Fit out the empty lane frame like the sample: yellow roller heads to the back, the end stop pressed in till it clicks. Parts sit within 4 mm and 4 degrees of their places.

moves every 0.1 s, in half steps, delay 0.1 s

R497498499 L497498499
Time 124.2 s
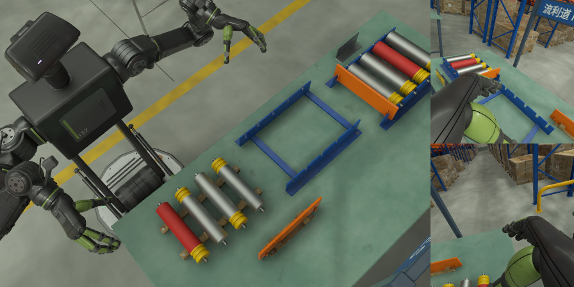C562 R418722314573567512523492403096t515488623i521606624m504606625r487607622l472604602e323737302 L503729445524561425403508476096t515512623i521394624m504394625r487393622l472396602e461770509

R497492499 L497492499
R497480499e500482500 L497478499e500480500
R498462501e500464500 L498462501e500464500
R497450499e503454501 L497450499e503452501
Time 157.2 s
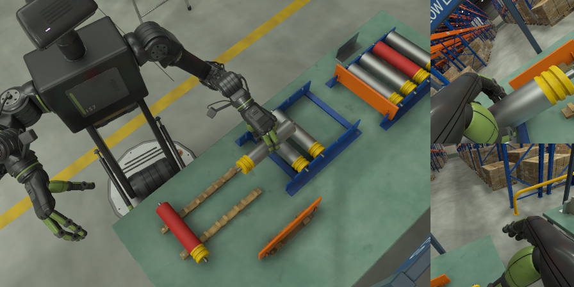C562 R407706317574567494500492400096t515488623i521606624m504606625r487607622l472604602e312721328 L521774393531591473430541558043t515482624i524424625m507424625r490458556l478458551e471792471

L574496561501426501500t507450477r500499499
L576496563501426501500
L576496563503426503500
L577496561503424503500
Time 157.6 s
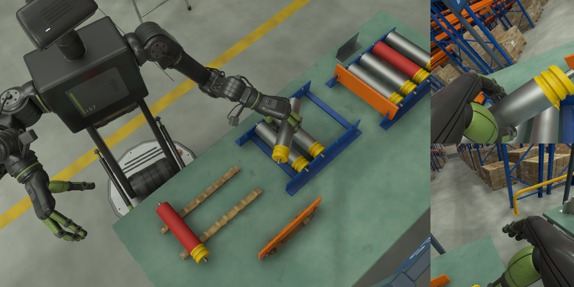C562 R407706317574567494500492400096t515488623i521606624m504606625r487607622l472604602e312721328 L536774406539592490410540519043t515482624i524424625m507424625r490457556l478458551e472793464

L577496561501424501500
L579494563501428501500
L583496564500432503500
L583502567500442503500e544460471
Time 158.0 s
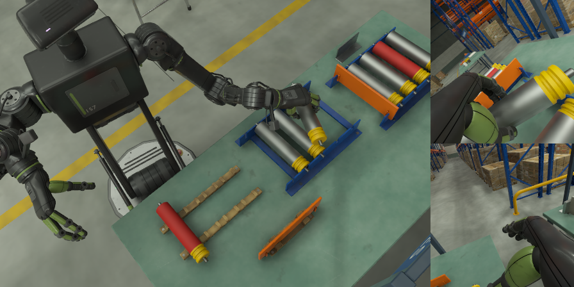C562 R407706317574567494500492400096t515488623i521606624m504606625r487607622l472604602e312721328 L553774420537592512413539470043t516482624i524424625m507424625r490457556l478458551e478788454

L577510564501456501500e538462488
L563522553503470500500e525476497
L545532537501484501500
L522532520501494501500
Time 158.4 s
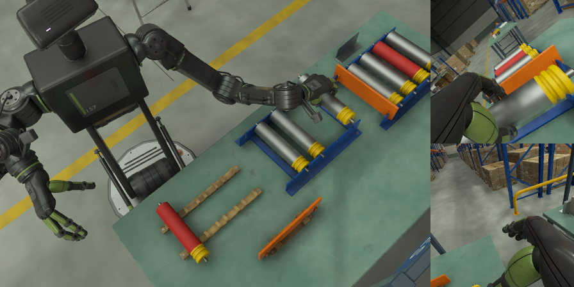C562 R408706317574567494500492400096t515488623i521606624m504606625r487607622l472604602e312721328 L571779435529593523428537441043t516482624i524424625m507424625r490457556l478458551e486781451

L507520507501498499500
L497508500
hold
L496494499
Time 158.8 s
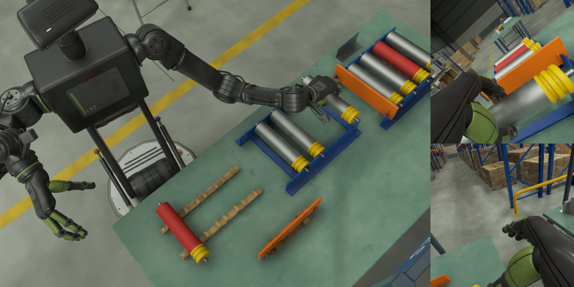C562 R407706317574567494500492400096t515488623i521606624m504606625r487607622l472604602e312721328 L573784437529593524430538440043t516482624i524424625m507424625r490457556l478458551e486782451

hold
L497494500
hold
L494492500
hold
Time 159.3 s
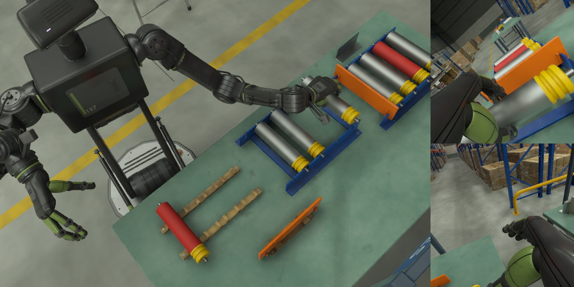C562 R407706317574567494500492400096t515488623i521606624m504606625r487607622l472604602e312721328 L573784437529593524429538440043t516482624i524424625m507424625r490457556l478458551e485782451

L494492500
hold
hold
L497502503
L497512503501500501500
